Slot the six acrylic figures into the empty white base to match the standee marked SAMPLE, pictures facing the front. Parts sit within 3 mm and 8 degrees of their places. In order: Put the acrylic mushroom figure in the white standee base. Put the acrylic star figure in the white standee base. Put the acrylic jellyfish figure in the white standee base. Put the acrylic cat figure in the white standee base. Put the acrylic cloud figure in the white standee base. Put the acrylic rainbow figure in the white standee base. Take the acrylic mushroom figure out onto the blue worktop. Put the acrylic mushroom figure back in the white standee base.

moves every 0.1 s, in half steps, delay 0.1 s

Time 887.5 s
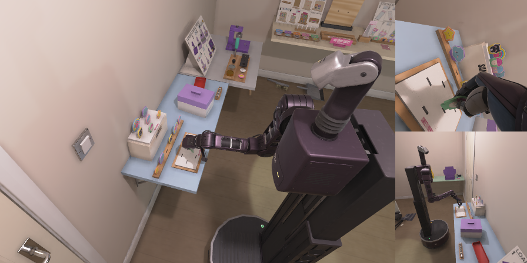C548 R498737436513587548402505518000t507536603i520542604m506547606r492534548l482534543e580704414

R518520496493502493500t515531480r499501499l500501499
R507510496
hold
Rt515531480i496485492m498478485r500501499
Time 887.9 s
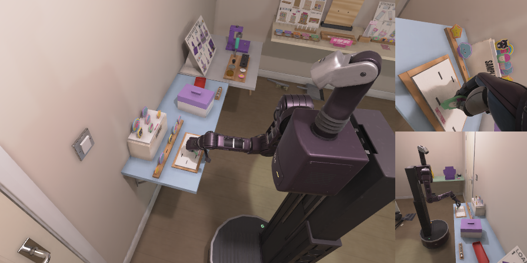C548 R502740435517588544402510519000t508536603i520542604m506547606r491535547l482535543e584704415

hold
hold
Rt516532480i496484491
R499500498
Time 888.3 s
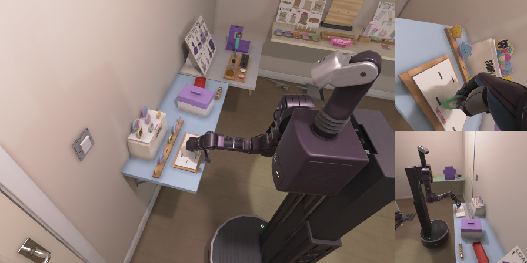C548 R502740435517588544402510519000t508536603i519543605m505547606r491536547l482535542e584704415

hold
hold
R500496500488502503500t515532480i495482490
R498492501475504506500
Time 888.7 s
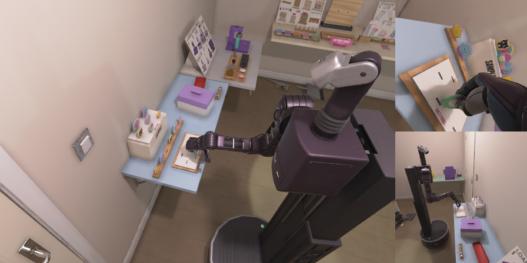C548 R502740435517589543402510519000t510536603i521544605m505547605r491536547l482535542e584704415

R499488503469506507500
R500490504469508507500
R501496506469508507500
R500502504469508507500i495479489m499482487
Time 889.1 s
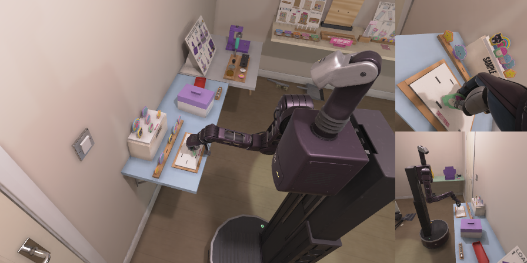C548 R502739435515596525403509521000t512535604i519545606m505545605r491536547l482535542e584704417

R500504504469508507500
R501504502471506506500
R501502502482504504500
R500500500492502502500i494478488
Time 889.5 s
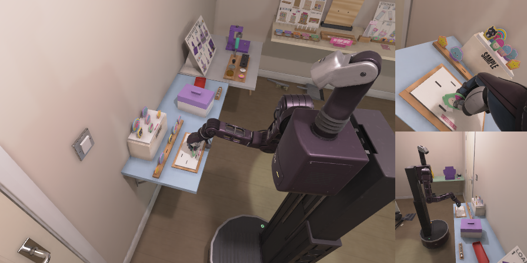C548 R502740436510599502403510524000t514535604i521546606m505544604r491536547l482535542e585703419

hold
hold
R501500497
R502504496508506502500
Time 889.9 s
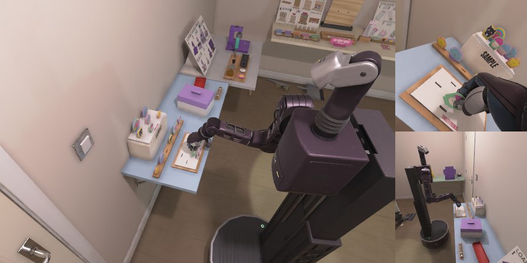C548 R502740436509600500403509524000t514535604i520546606m505544604r491536547l482535542e585703419

R503508498515514505500
R504510495520516506500t510532480m499484489
R504510495520516506500
R502510496514510503500
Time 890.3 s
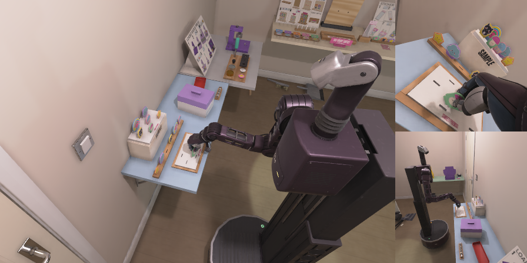C548 R502741436507599509406503533000t516534604i520546606m505542603r491536547l482535542e587704414

R500508500t507533480i495477487m499487491
R497506502t504533480m500490493
R497506502501500502500t499531481i495476487m500496498
R500504500501500506500
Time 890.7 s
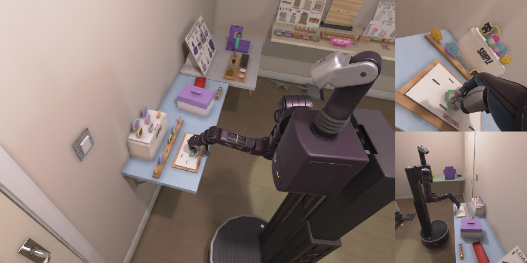C548 R502743436506599513407501536000t523536603i519547606m504535599r491536547l482535542e587705411

R504506500504500510500t496530481i495475486m500500501
R507508496510500513500t495530482e527498498
R506510491516500511500e531496500
R505514490518498510500t494530482m500498499
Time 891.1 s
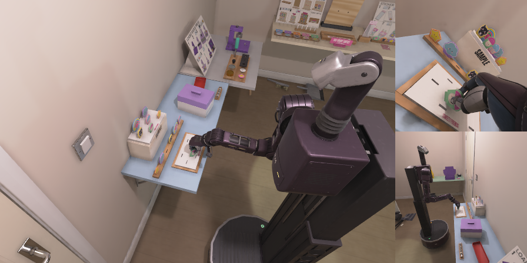C548 R503743436499598518407492536000t522537603i519547606m504536600r491536547l482535542e591705410

R497500502492500495500e490502499
Rt493529482
hold
Rt492530482
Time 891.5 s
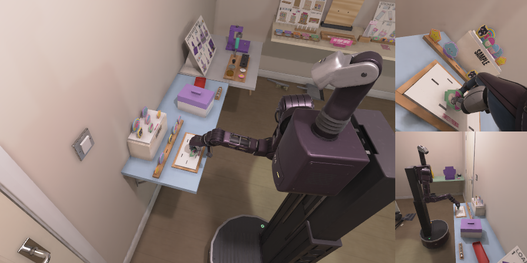C548 R503743437500599516407494536000t521536603i519547606m503537601r491536547l482535542e591705410

hold
hold
R497496499t492530481m501495497
R497492499
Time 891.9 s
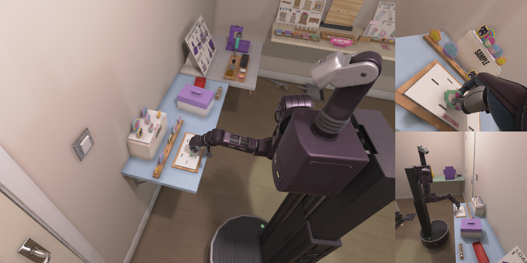C548 R503743436500599516407494536000t520536604i519547606m503539602r491536547l482535542e591705410

R495488499499500494500t491530481m502493496
R495490499495500489500
R495494499494500490500
Rt491530481
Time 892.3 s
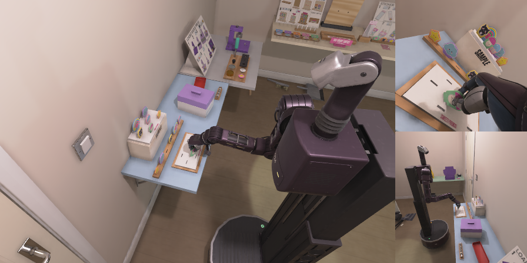C548 R502741436503599515407498536000t518536604i519547606m503540603r491536547l482535542e589705412

hold
hold
R502500499503504501500
R504504500503512501500
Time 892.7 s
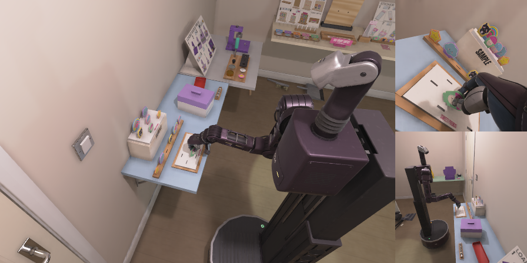C548 R502741436506599513407500537000t517536604i519547606m503541603r491536547l482535542e587705412

R504506500503514501500
R502506499
R498506501
R497506502
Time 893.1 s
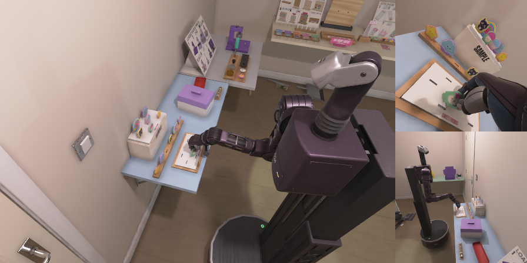C548 R503742437506599514410499543000t517535604i519547606m503542604r491536547l482535542e587706409

R499504503501500502500
R503502501502500508500e515496509
R506504499507500512500t493531481i495476487m501488493e526494512
R507506493515498512500
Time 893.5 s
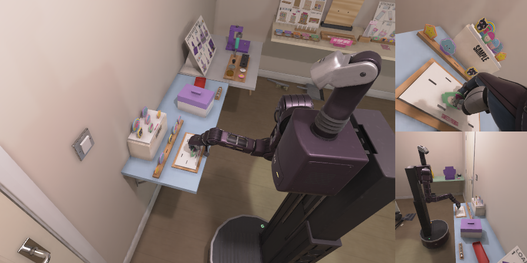C548 R503743437503599515410496543000t515535604i519546606m503544605r491536547l482535542e588705410

R506508487518498510500e527498491
R505512485520500509500t494531481i495479488m499487493e522498494
R504514488516500507500e518498498
R504512491t499532481i496483490m498487493e511500498
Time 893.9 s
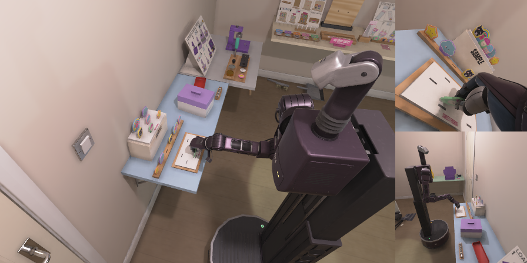C548 R504744436496596527410484541000t503537602i518538602m507546606r491536547l482535542e593705409

Rt518523487i499495498m497482489e504500500
Rt519514493i500501502m496484490
Ri500500502
R499500498t516515492i500499500
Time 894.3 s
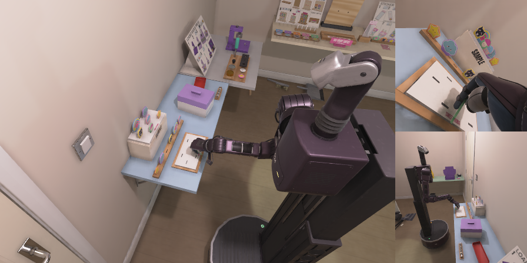C548 R504745436495595529410483541000t497552594i516528598m507544605r491536547l482535542e595705409

Rt517510496i501502501m497487492r500500501l500500501
Rt513496504i503513505m498496497r500499503l501498502
Rt514479510i503522507m499506500r500498507l501498506
Rt514474510i503522505m499509500r500499504l501498506
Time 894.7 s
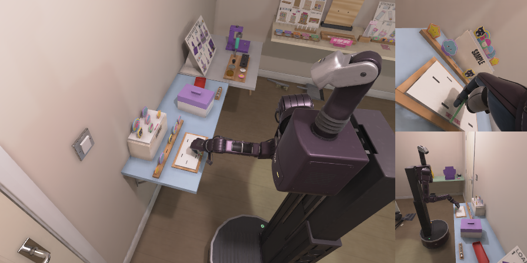C548 R504745436495596529410483541000t497550595i517535601m507545605r492535549l482534544e594705409

Rt516473509i502514503m499509500
Rt513481504i501508501m499504499r500500502
Rt508490501i501503500l500500501
Rt501500500i500501500m500499500l500500501
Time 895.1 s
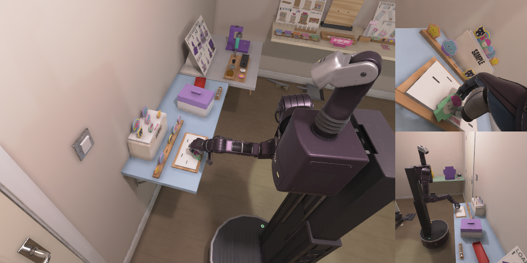C548 R504745436495596529410483541021t515521605i520554605m506555605r492534553l482533549e594705409

Rt497505499r500500502
R499498498t497505500i500499500
R499486498t498503500
R499472498
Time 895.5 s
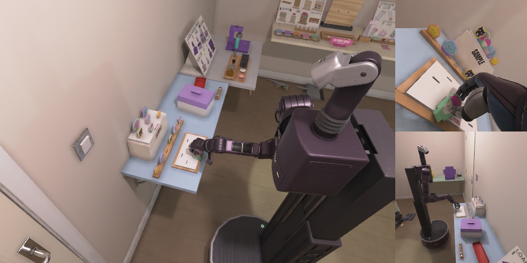C548 R504745436495596529410483541018t513524605i520554605m506554605r492534555l482533550e594705409

R493456493
R483444484
R459448467503498498500
R435466448507496496500e428508497
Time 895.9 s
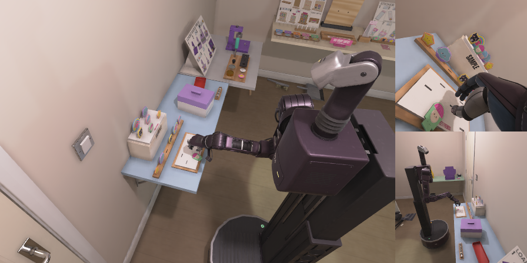C548 R502736434495595529410483541017t513525605i520553605m506554605r492534556l482533550e593705410

R418482435512494493500e412504498
R415492435514492489500
R413496434516488488500
R411500435516488488500
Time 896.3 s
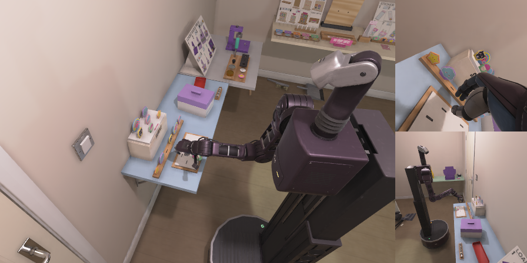C548 R485732422499593537408485535017t513525605i520553605m506554605r492534556l482533550e576706408

R410504438517488490500
R411508442519488489500
R419512456518488487500
R430514466516488488500
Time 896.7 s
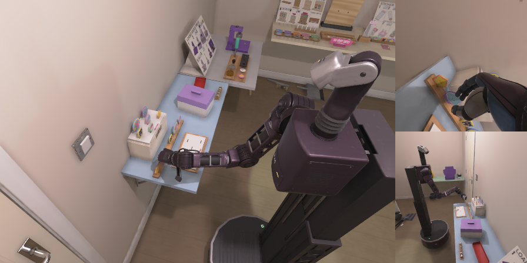C548 R467733410503587549404490526017t513525605i520553605m506554605r492534556l482533550e556703400

R447514479513488490500
R463512490510492494500
R481508495505494497500
R495504499502498499500
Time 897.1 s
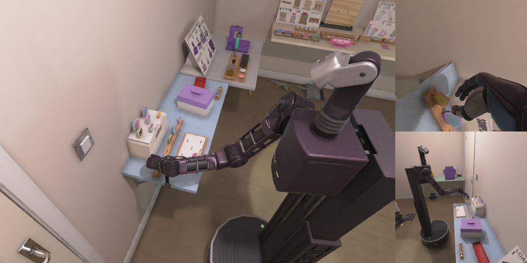C548 R457736407506582557402494519017t513525605i520553605m506554605r492534556l482533550e543697395

R500500500
hold
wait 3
R503500498
hold
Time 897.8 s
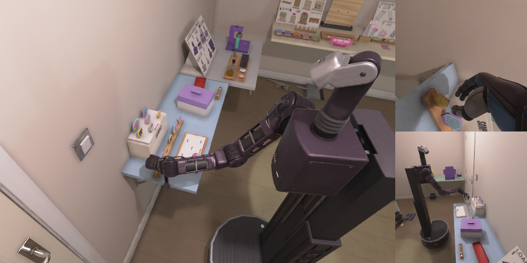C548 R457736407506582557402495518017t513525605i520553605m506554605r492534556l482533550e542697395

R503498498
R502498499
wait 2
R499514498
R499530498
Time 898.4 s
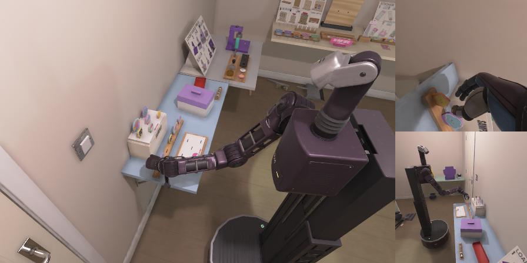C548 R457736407506582557402495518017t513525605i520553605m506554605r492534556l482533550e543697395

R501538497
R501538497t500505500i500496500m500495500
R501530497
R501520497t500505500i500495500m500495500
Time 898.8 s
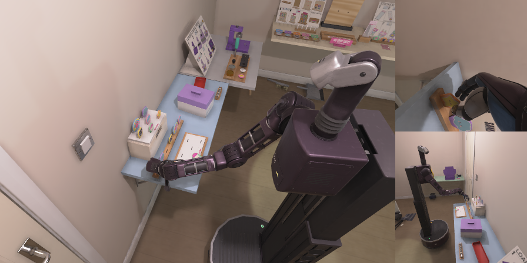C548 R457743408506582557402495518014t513526605i520552605m506553605r492534556l482533550e542697395

Rt500505500i500495500m500495500
R501502497t500505500i500495500m500495500
Rt500505500i500495500m500495500
Rt501506498i499497499m499497499
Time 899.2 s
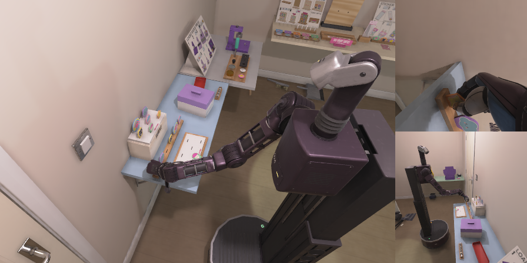C548 R457746407506582557402495518003t513531605i520547605m506547605r492534556l482533550e541696394

Rt502521491i498491496m499491495r500500498l500500498
R502500499t505532481i496485492m498486490
Rt505535478i496483491m498484489r500500497l501500498
R502492499i495482491m497482489l501501498
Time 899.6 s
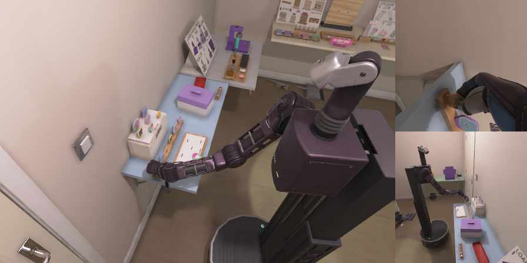C548 R457746407506582557402495518000t513534604i521545605m506545605r492534554l482533549e541696394

R502478499m497482489r500500498
R514466508r500500498l500500498
R532462522i496481490r500500498l500500498
R553464545
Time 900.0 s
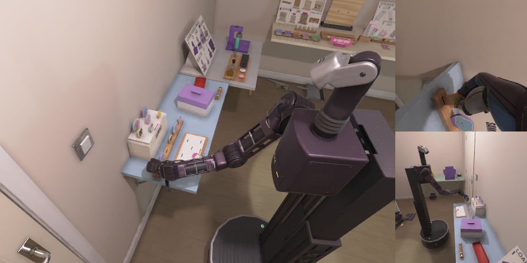C548 R457742408506582557402495518000t512535604i519545605m506545605r492534552l483533546e543697395

R569470563499500498500t505533480r500500498l500500498
R575478576495500496500e571520567
R578484581494500494500e570512572
R577488584494500494500r500501498l500501499
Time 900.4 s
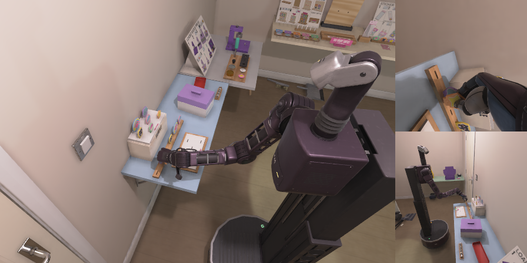C548 R470736420506583555402496518000t512535604i520545605m506545605r492534549l482533544e556702405

R576494582494502494500
R577496584494502494500
R576500582493502493500
R577502584493500493500
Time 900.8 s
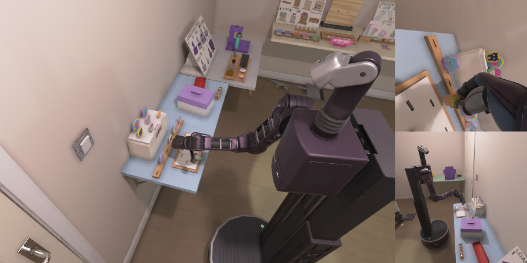C548 R486735437510585551402500518000t512535604i520545605m506545605r492535548l482534543e571702419

R573508582494500494500
R569512575494500494500
R562516563491502494500
R549518545494502494500
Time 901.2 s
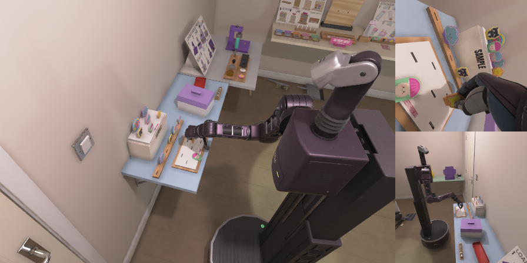C548 R501737453513587547402505518000t512535604i520545605m506545605r492535547l482534543e585698430

R533520527495502496500
R517518513498500497500
hold
hold
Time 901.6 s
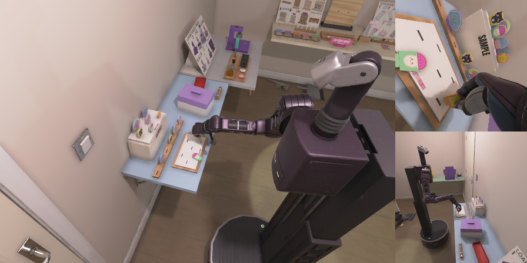C548 R509741460516589543402509518000t512535604i520545605m506545605r492535547l482534543e591695434

hold
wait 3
R498500497
hold
hold
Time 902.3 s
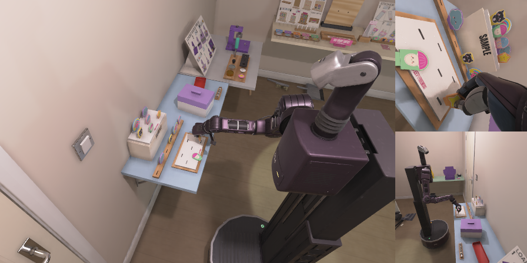C548 R509741460517588544402509518000t512535604i520545605m506545605r492535547l482534543e591695434

R499498498
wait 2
R501504497500502500500
R502508496
R504510495498502501500
R506510494498504501500
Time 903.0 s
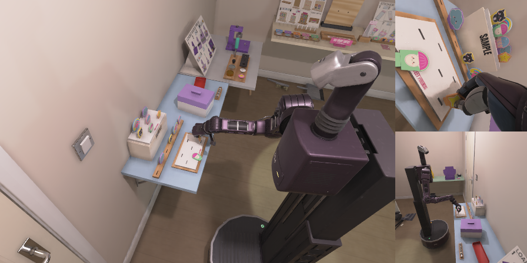C548 R509742460517589543402509519000t512535604i520545605m506545605r492535547l482534543e591696433

R504508495
R501508497
R498506501
R497504502501500502500
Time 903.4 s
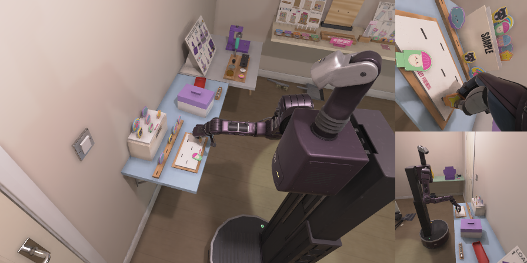C548 R510744459517589542403509521000t512535604i520545605m506545605r492535547l482534543e591696432

R498504501503500505500
R503504501504500510500
R507506496509498511500
R507508493515498512500
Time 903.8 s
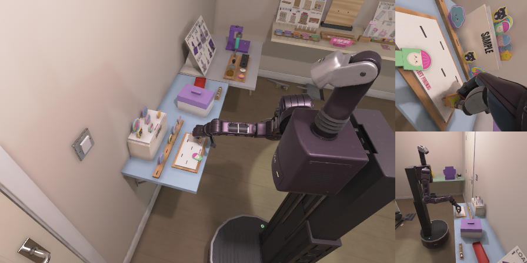C548 R510745460514589543402505521000t512535604i520545605m506545605r492535547l482534543e592697431

R505510490518498510500
R503510489520500509500
R503508489516500507500
hold
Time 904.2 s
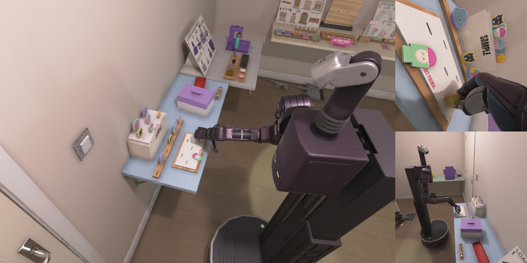C548 R511746459507584553402496520000t512535604i520545605m506545605r492535547l482534543e596699425

R501502497
R499502498
hold
Rt505528484i496483491m498484490r500501500l500501500
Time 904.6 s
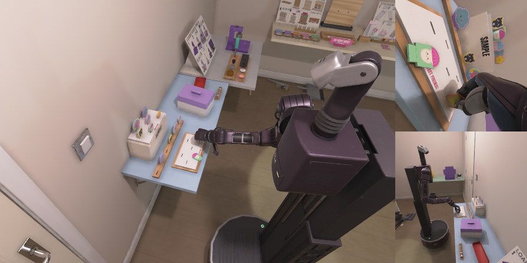C548 R511747458506582556402494520000t512535604i520545605m506545605r492535547l482534543e597700423

Rt502513495i498493497m499493496
Rt500499500i500501500m500501500r500499500l500499500
R499498498t500498500i501503500m500503500r500499500l500499500
Rt500496500i501505500m500505500
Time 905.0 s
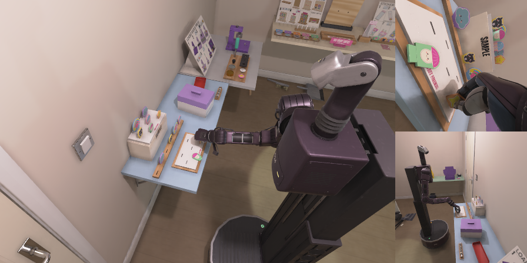C548 R511747458506583556402494520000t512533604i519546605m505546605r492535548l482535543e597700423

Rt500492500i500508500m500508500r500500502l500499503
Rt501493500i500506500m500506500r500499503
Ri500503500m500503500
Rt500499500r500500505l501500504
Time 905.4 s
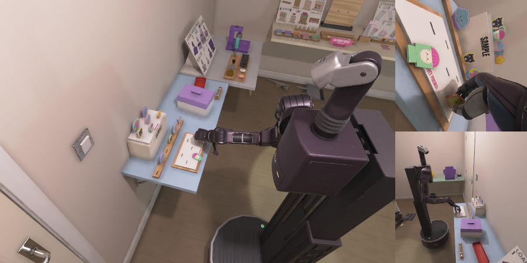C548 R511747458506583556402494520015t512526604i520553605m506554605r492534549l482533545e597700423

Rr500500504
hold
R499486498r500500502l500500501
R500468500l500500501
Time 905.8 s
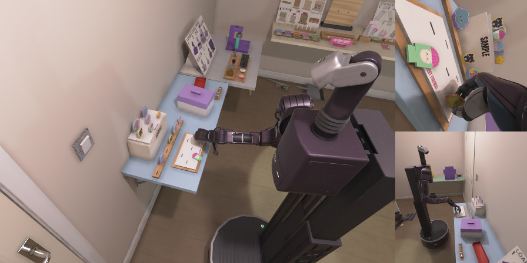C548 R511747458506583556402494520016t512525604i520554605m506554605r492534554l482533549e597700423

R494450509
R485440521
R465446547502500499500
R450460571
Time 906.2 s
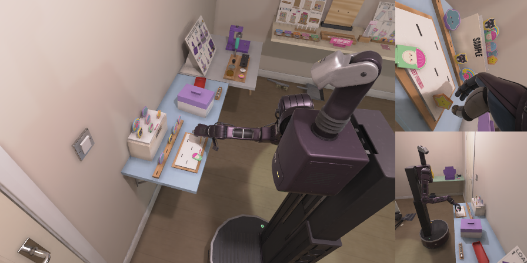C548 R509738460506583556402494520016t512525604i520554605m505554605r492534555l482533550e596698427

R437476585504500500500
R433486586
R431494582504498500500
R431498579506498499500
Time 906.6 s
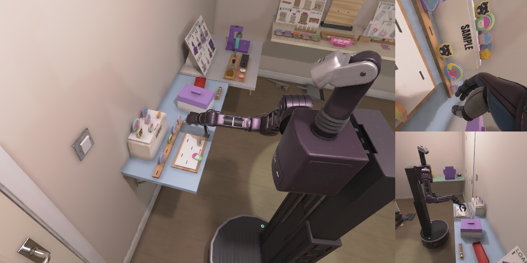C548 R498732477507581558402494520016t512525604i520554605m505554605r492534555l482533550e584694437

R436504567506498499500
R441510553504498500500
R451512535504498500500
R464512517504498500500
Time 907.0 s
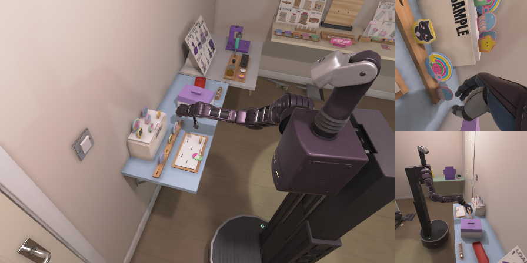C548 R485733491507579560402495519016t512525604i520554605m505554605r492534555l482533550e568689441

R480508505
hold
hold
hold
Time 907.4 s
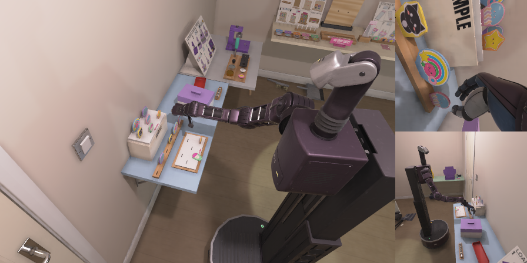C548 R480735494507578562402495518016t512525604i520554605m505554605r492534555l482533550e561688440

hold
R501514497
R501530497
R501538497
